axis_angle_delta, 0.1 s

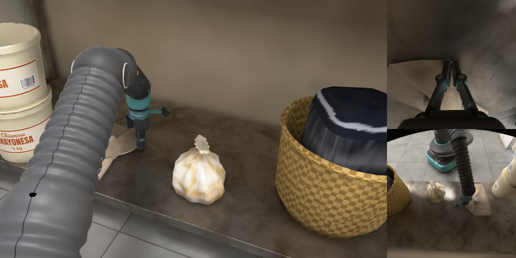R 389 666 169, 0 5 -100, 3 -100 -5, 3. Camera 156 -227 870, 36 74 -57, 91 -41 5

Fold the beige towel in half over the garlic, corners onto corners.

position: -0.4 0.2 1.2; rotation: 0.79 -0.38 -0.49 0.1; gripper: 0.5
